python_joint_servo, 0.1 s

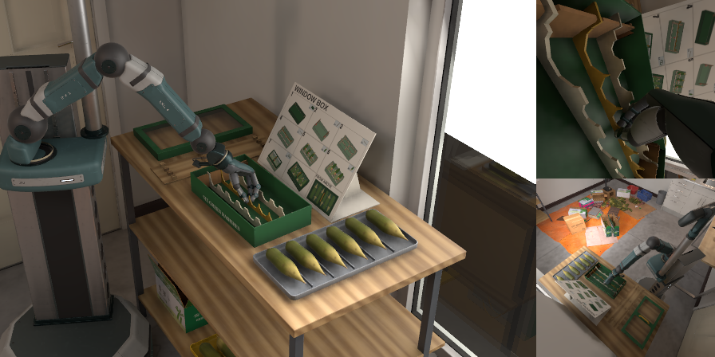R joints -83 47 96 -6 -50, 156 642 886, 49 20 -85, -51 86 -9, 0, tips 16 40 124, 22 54 124, 4 53 124. Torso joints 655. Base. Camera 2104 491 2199, -84 9 -54, 11 99 0
arm.servo_j([-1.448, 0.818, 1.680, -0.099, -0.869])
arm.gripper.move(0.000)
arm.move_thumb(0.016, 0.040, 0.124)
arm.move_index(0.022, 0.054, 0.124)
arm.move_middle(0.004, 0.053, 0.124)
torso.move(0.655)
base.move(0.000, 0.000, 0.000)

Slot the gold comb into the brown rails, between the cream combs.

arm.move_thumb(0.016, 0.038, 0.124)
arm.move_index(0.022, 0.056, 0.124)
arm.move_middle(0.004, 0.055, 0.124)
